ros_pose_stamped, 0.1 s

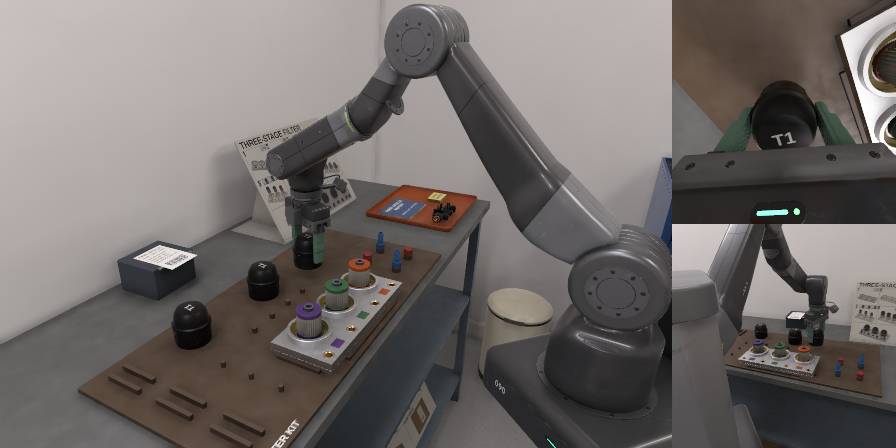R 382 -511 74, 0 0 -100, -35 94 0, 69. Base. Camera 615 435 543, -28 -88 -38, -95 30 0
pose: {position: {x: 0.3822, y: -0.5105, z: 0.0738}, orientation: {x: 0.176, y: -0.984, z: 0.000, w: 0.000}}
gripper: {position: 0.0694}
base: {forward: 0.0000, left: 0.0000, turn_left: 0.000}

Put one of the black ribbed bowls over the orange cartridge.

pose: {position: {x: 0.3593, y: -0.4803, z: 0.1112}, orientation: {x: 0.305, y: -0.952, z: 0.000, w: 0.001}}
gripper: {position: 0.0576}
base: {forward: 0.0001, left: 0.0000, turn_left: 0.000}
